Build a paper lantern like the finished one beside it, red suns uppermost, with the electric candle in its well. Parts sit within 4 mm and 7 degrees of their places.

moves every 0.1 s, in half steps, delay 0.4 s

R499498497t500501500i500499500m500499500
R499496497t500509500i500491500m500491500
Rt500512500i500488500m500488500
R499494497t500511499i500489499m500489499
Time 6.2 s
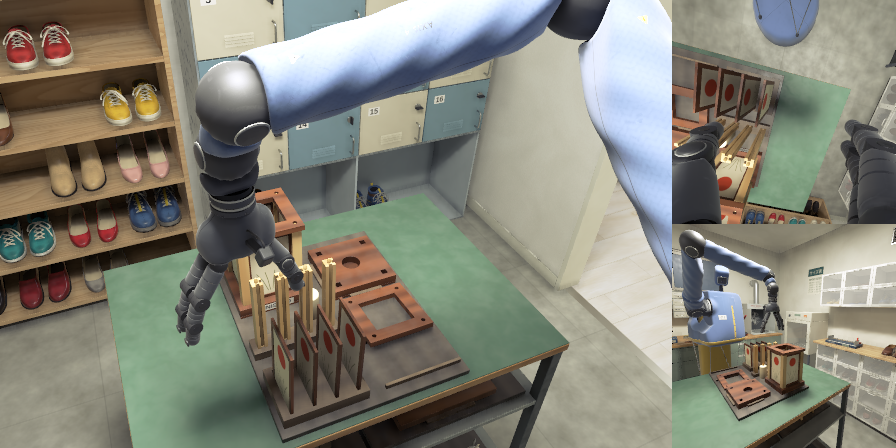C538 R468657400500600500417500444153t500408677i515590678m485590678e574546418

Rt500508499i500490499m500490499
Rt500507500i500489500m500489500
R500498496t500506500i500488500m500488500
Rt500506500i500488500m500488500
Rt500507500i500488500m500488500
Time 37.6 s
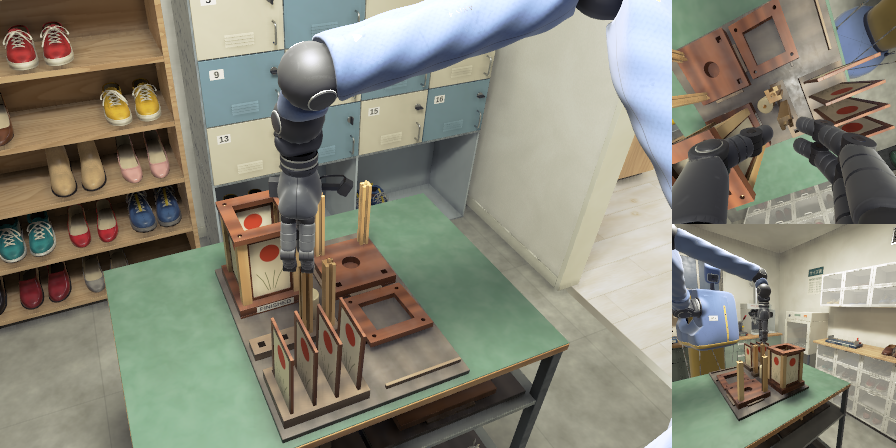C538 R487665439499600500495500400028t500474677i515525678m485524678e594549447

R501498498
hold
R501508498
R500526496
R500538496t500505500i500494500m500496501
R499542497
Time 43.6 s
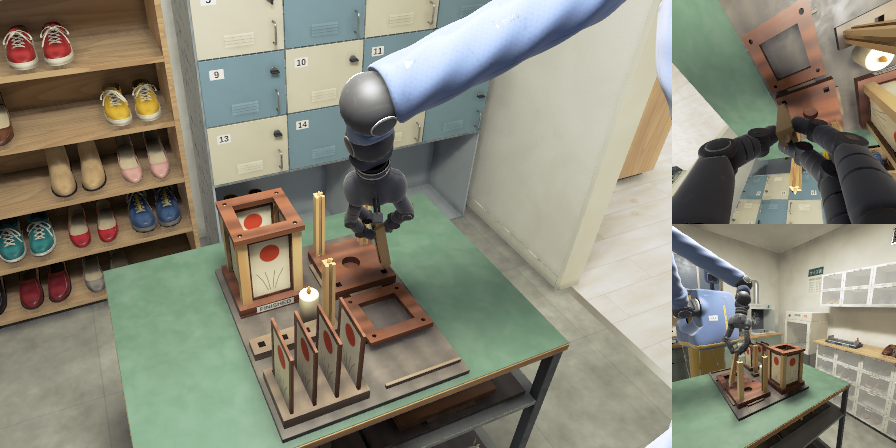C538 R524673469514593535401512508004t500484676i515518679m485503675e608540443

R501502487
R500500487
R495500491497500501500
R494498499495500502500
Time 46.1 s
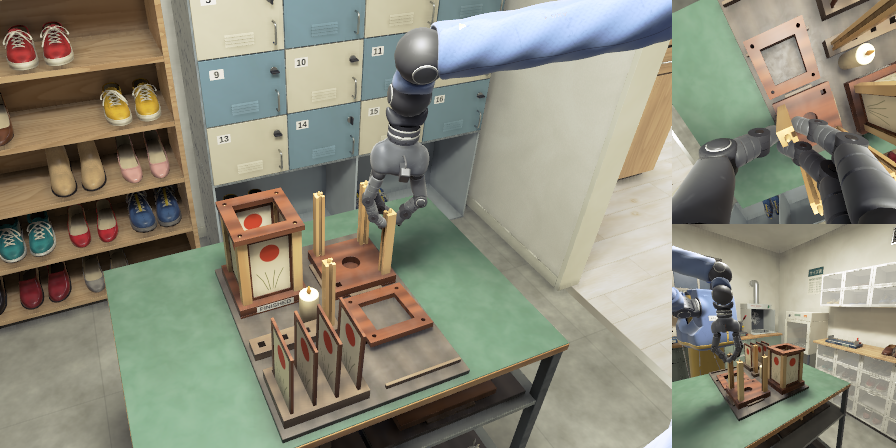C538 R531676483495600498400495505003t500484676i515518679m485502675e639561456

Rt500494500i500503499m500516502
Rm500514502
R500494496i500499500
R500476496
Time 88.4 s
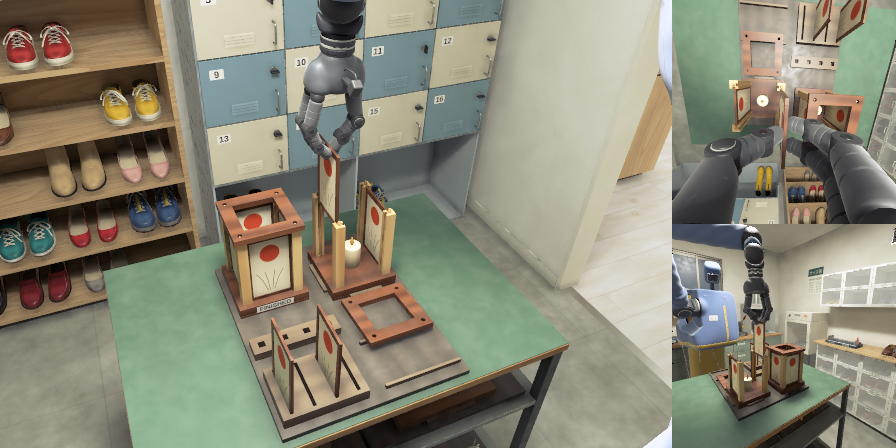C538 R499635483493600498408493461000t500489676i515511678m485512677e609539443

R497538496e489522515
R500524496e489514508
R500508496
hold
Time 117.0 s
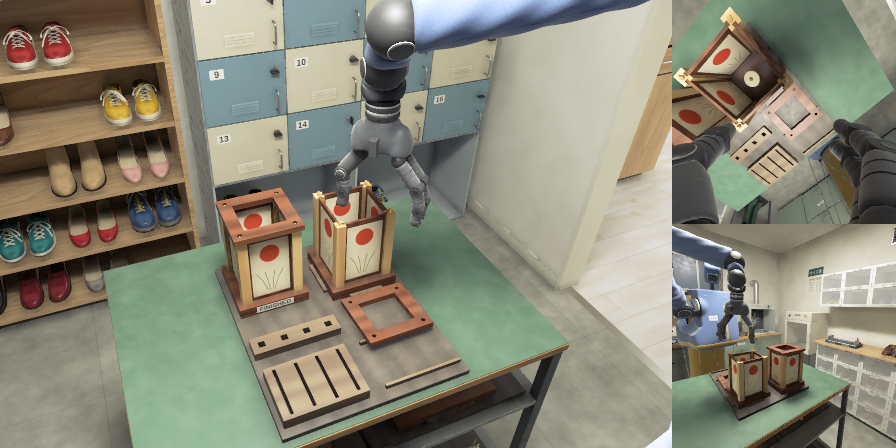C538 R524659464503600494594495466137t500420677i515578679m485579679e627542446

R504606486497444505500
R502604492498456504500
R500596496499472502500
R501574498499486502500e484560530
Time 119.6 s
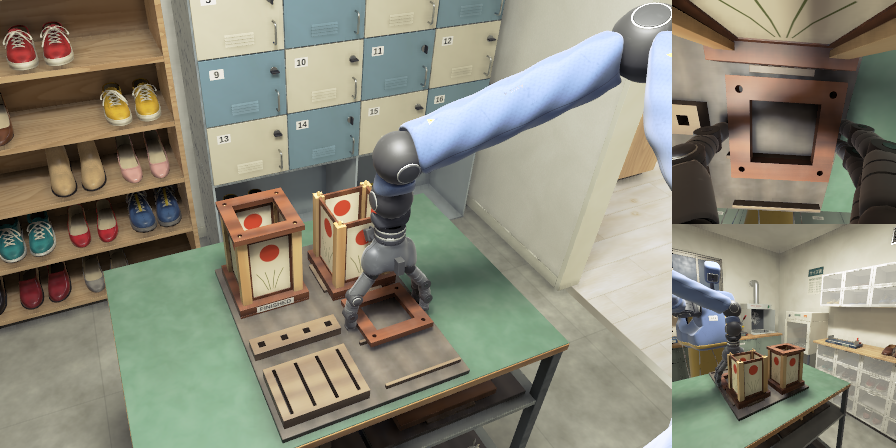C538 R529714453503600492591500540138t500418677i515579678m485579679e625579465

Rt500516502i500488502m500489502
R499494497i500487502m500488502
R499480497i500486502
R499458497
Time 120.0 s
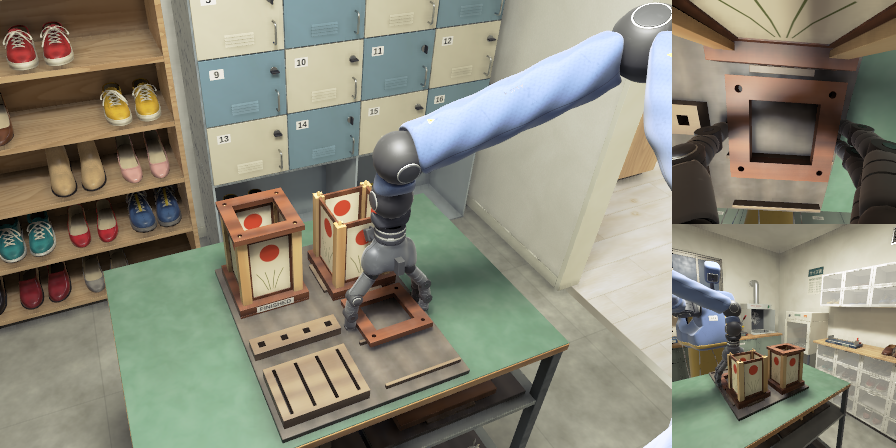C538 R529713453503600492591500540137t500419677i515578678m485579678e625579465

R499432497i500487502
R500410496e513456482
R500396496502500501500e516446476
R499388497e516444475
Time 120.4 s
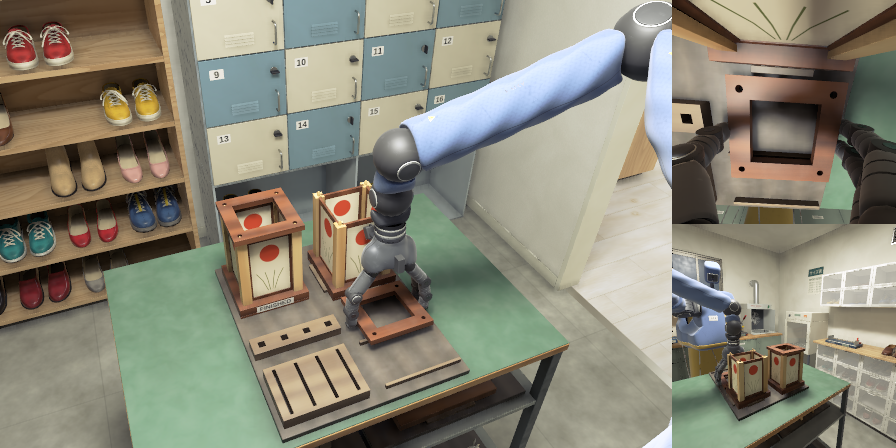C538 R529711453503600492591500540135t500420677i515577678m485578679e625578465

R498386499504500502500e517444473
R497388505504502500500e511446472
R493398514503502499500e499452473
R486408524503500499500
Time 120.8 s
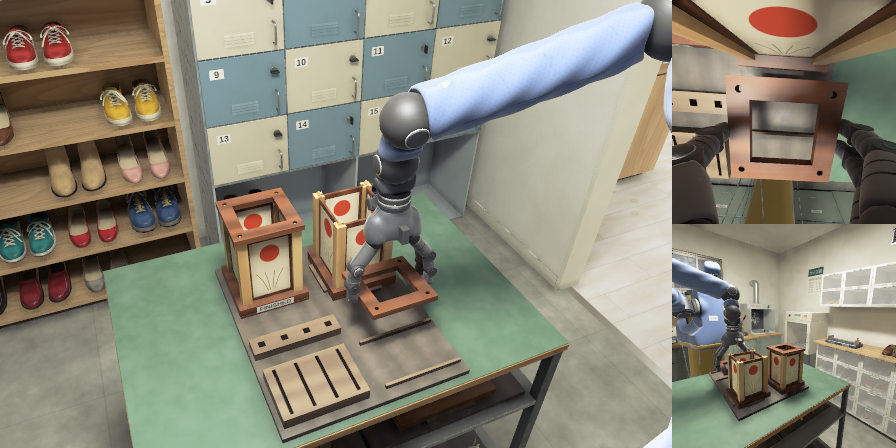C538 R529692453502600493592501540135t500420677i515577678m485577679e630568461

R479424539
R473438547504500502500
R468454558
R466466568504500502500e453488496
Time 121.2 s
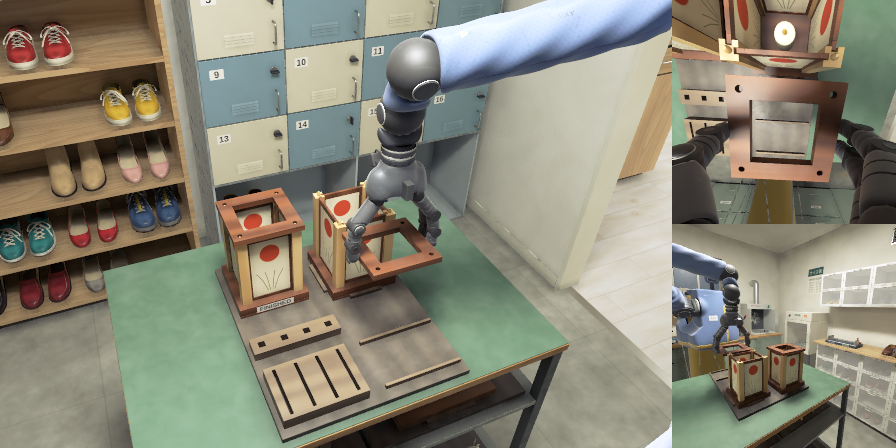C538 R528669456501600496592501540135t500420677i515577678m485577679e634556454

R461484579504500500500e440496501
R457496586504500500500e435508507
R462518577504500502500e439520513
R469534561504500502500
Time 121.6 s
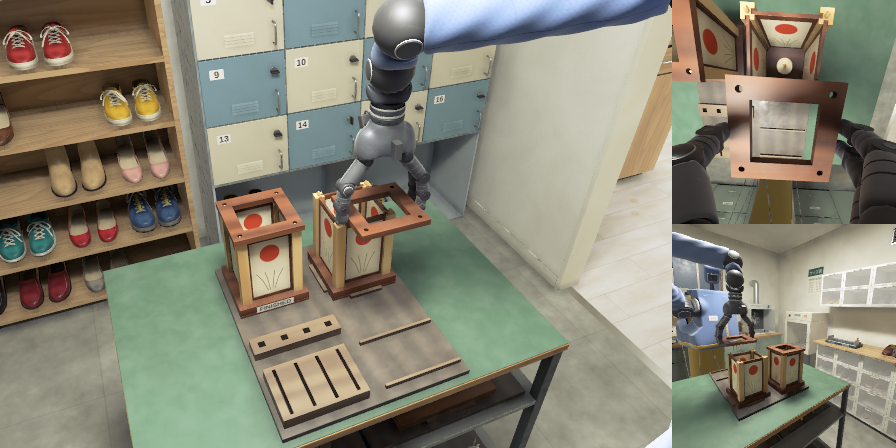C538 R522657467500600497592501540135t500420677i515577678m485577679e631550451

R482540534
R492534512
R501520498
hold
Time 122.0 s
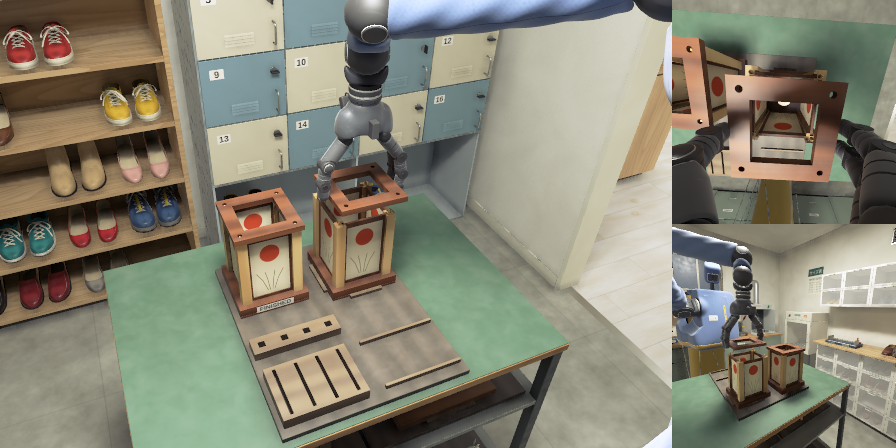C538 R514658485500600499592501540135t500420677i515577678m485577679e620551452

hold
hold
R497504496
R497508496
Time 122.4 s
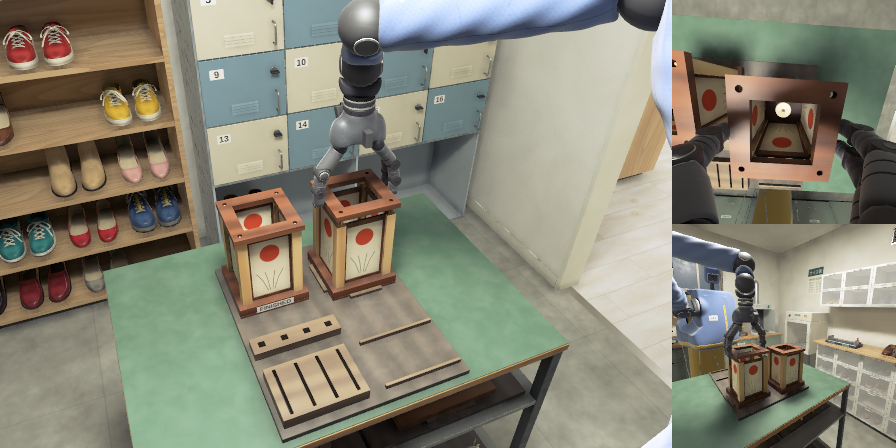C538 R512664488500600500592501540135t500420677i515577678m485577679e616555454

R497508496501500498500
R499506497
R499504497
R500504496
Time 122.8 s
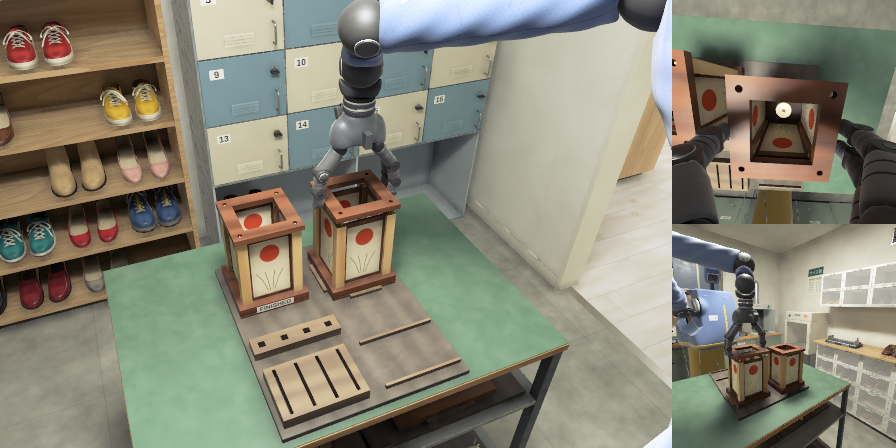C538 R512665488499600500592501540135t500420677i515577678m485577679e616555454

R500504496
R499506497
R499504497
R499502497
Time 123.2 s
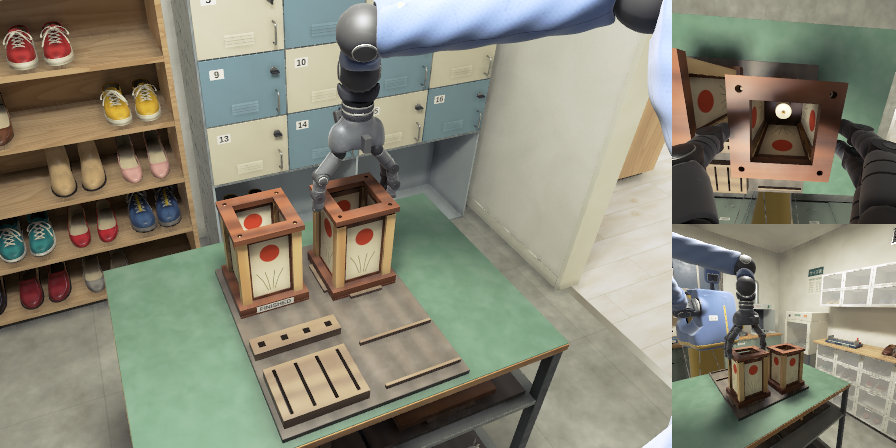C538 R512667488500600500592500540135t500420677i515577678m485577679e615556455

hold
hold
Rt500507501i500494501m500495501
R500498496500498500500t500501500i500500501m500500501
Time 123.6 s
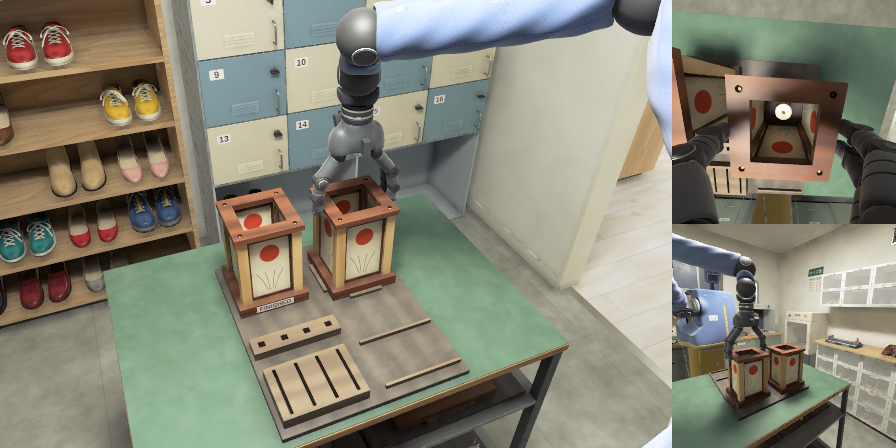C538 R512669488500600500592500540135t500420677i515577678m485577679e615557455

Rt500499500i500502500m500502500
R499496497t500498500i500503500m500503500
R499480497t500496500i500503500m500503500
R499460497502502501500t500494501i500507500m500507500
R500434496t500494502i500507501m500508500
R501414494500500500500t500497501i500507500m500507500
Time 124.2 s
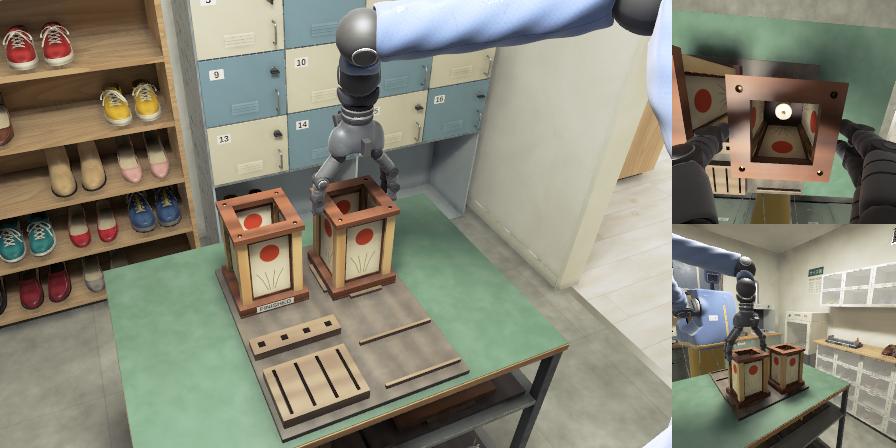C538 R512669488500600500591500541139t500418676i515580678m485580679e615557455

R500402496t500496500e482450467
R500404496t500497499m500501500e474432452
R499422497e473444459
R500446496e478470476
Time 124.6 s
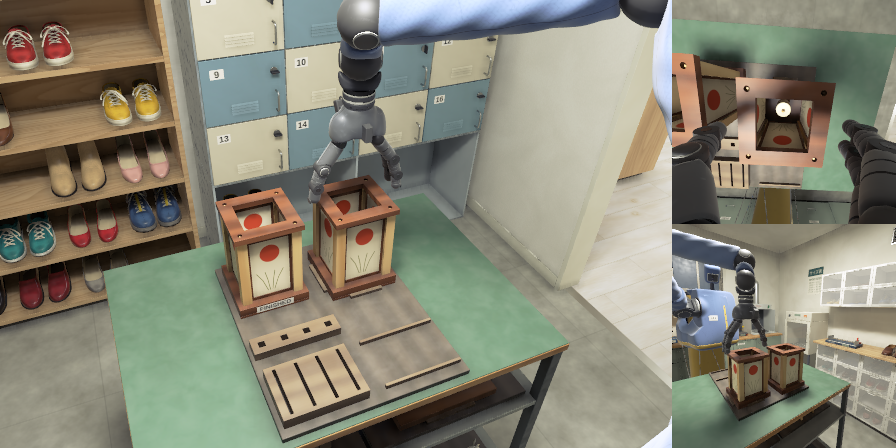C538 R512659488500600501592500540153t500411677i515588678m485588678e616553453

R501474498
hold
hold
hold
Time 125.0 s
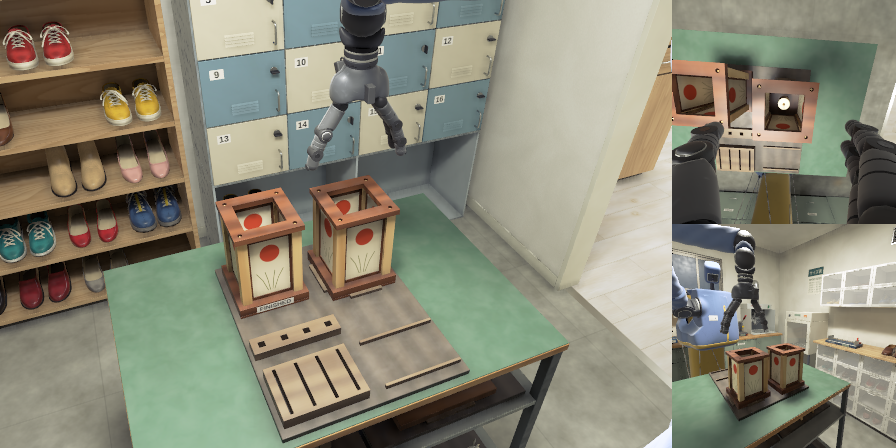C538 R512641488500600501592500540153t500408677i515590678m485590678e615540444

hold
hold
R498498495
R498498495
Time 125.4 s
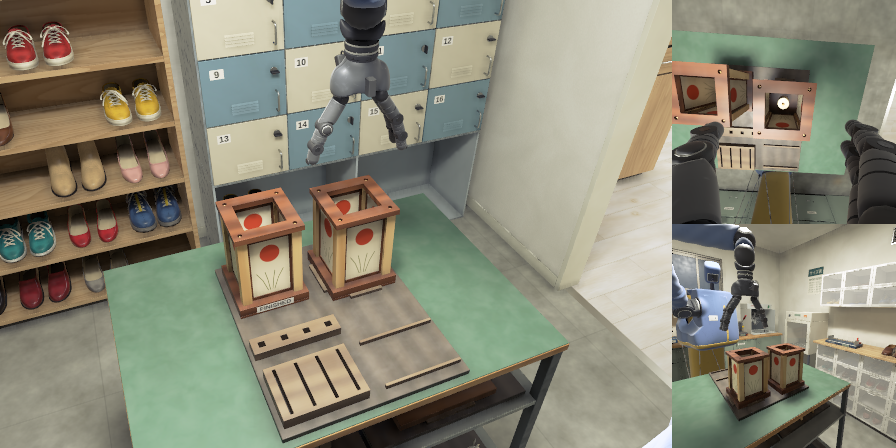C538 R512639489500600500592500540153t500408677i515590678m485590678e615538443

hold
hold
hold
hold
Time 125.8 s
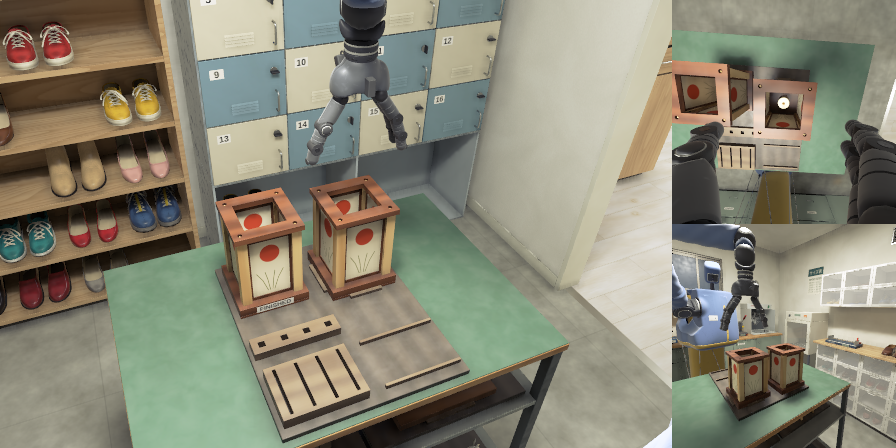C538 R512639488500600500592500540153t500408677i515590678m485590678e615538443

hold
hold
hold
hold
